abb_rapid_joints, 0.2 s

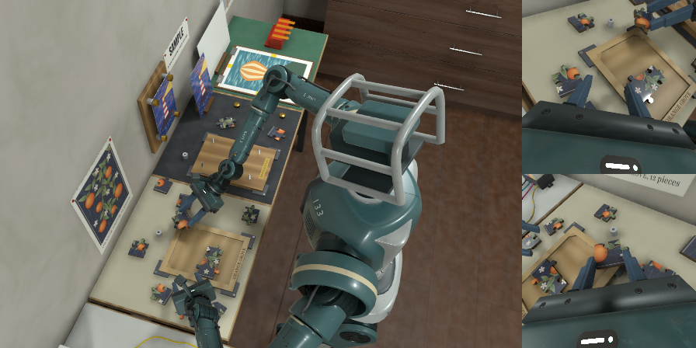R joints 84 31 -127 98 -8 -18 -80, 518 -35 58, 52 60 -61, 75 -66 0, 48. L joints 59 63 -100 112 23 -13 -137, 443 165 46, 52 -58 -63, -74 -67 0, 58. Torso joints 442. Base. Camera 106 626 1391, 14 -55 -83, -96 -28 2
T_ROB_R: MoveAbsJ [84.1,31.2,-126.7,97.5,-7.6,-18.5,-80.3], vmax, fine, tool0;
T_ROB_R: g_MoveTo 48.1;
T_ROB_L: MoveAbsJ [58.7,62.9,-100.5,111.7,22.6,-13.3,-137.3], vmax, fine, tool0;
T_ROB_L: g_MoveTo 58.1;
Set_torso [441.6];
Set_base [0.0,0.0,0.0];

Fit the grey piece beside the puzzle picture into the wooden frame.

T_ROB_R: MoveAbsJ [83.8,33.3,-126.5,98.8,-11.8,-11.9,-82.5], vmax, fine, tool0;
T_ROB_R: g_MoveTo 40.3;
T_ROB_L: MoveAbsJ [76.5,60.0,-120.3,106.6,33.4,-2.1,-144.8], vmax, fine, tool0;
Set_base [-0.2,0.0,0.0];
